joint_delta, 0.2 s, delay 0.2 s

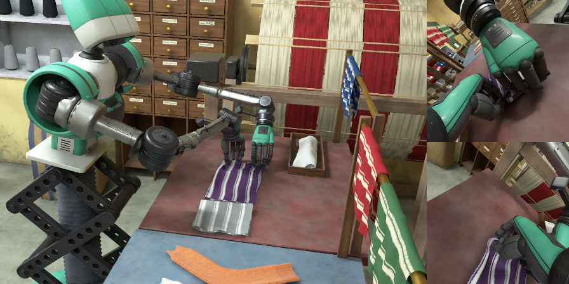R joints 76 4 -79 74 80 -60 -26, 466 179 815, 0 -3 -100, 1 100 -3, 0, tips 16 43 122, 21 57 125, 4 57 125, -13 53 122, -28 55 109. L joints 70 42 -62 66 112 -75 -78, 567 186 814, -1 -15 -99, 0 99 -15, 8, tips 16 -38 122, 21 -59 125, 4 -62 125, -13 -58 122, -27 -60 110. Torso joints 210. Base. Camera 661 -1304 1513, -15 91 -39, 98 18 3

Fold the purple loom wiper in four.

R499499499498500500499500t500508497i500494498m500497499r500500500l500501500 L499495499500498503503492t500493498i500505499m500503499r500501500l500501500
